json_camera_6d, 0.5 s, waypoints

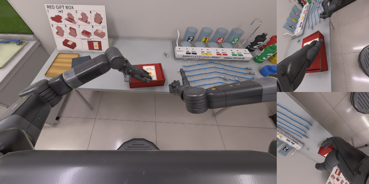R 208 -76 569, 0 -83 56, 0 56 83, 70, tips 15 4 124, 24 89 126, 6 89 125, -10 40 66, -22 39 59. L -19 -48 647, -11 57 82, -91 28 -32, 28, tips 55 -104 74, 27 -143 96, 4 -150 106, -17 -145 97, -40 -124 85. Base. Head 0 58. Camera 1455, 0 -53 -85
{"right": {"position": [0.208, -0.076, 0.569], "rotation": [1.000, -0.001, -0.001, 0.001, 0.559, 0.829], "gripper": 0.070, "thumb": [0.015, 0.004, 0.124], "index": [0.024, 0.089, 0.126], "middle": [0.006, 0.089, 0.125], "ring": [-0.010, 0.040, 0.066], "little": [-0.022, 0.039, 0.059]}, "left": {"position": [-0.019, -0.048, 0.647], "rotation": [0.409, 0.776, -0.480, -0.905, 0.279, -0.321], "gripper": 0.028, "thumb": [0.055, -0.104, 0.074], "index": [0.027, -0.143, 0.096], "middle": [0.004, -0.150, 0.106], "ring": [-0.017, -0.145, 0.097], "little": [-0.040, -0.124, 0.085]}, "base": [0.000, 0.000, 0.000], "head": [0.000, 1.013]}

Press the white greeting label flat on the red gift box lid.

{"right": {"position": [0.207, -0.076, 0.569], "rotation": [1.000, -0.001, 0.000, 0.001, 0.559, 0.829], "gripper": 0.070, "thumb": [0.015, 0.004, 0.124], "index": [0.024, 0.090, 0.125], "middle": [0.006, 0.089, 0.125], "ring": [-0.010, 0.041, 0.066], "little": [-0.021, 0.039, 0.059]}, "left": {"position": [-0.023, -0.041, 0.654], "rotation": [0.410, 0.775, -0.480, -0.905, 0.280, -0.321], "gripper": 0.027, "thumb": [0.055, -0.104, 0.074], "index": [0.027, -0.144, 0.097], "middle": [0.004, -0.153, 0.102], "ring": [-0.017, -0.145, 0.098], "little": [-0.040, -0.125, 0.084]}, "base": [0.000, 0.000, 0.000], "head": [0.000, 1.012]}
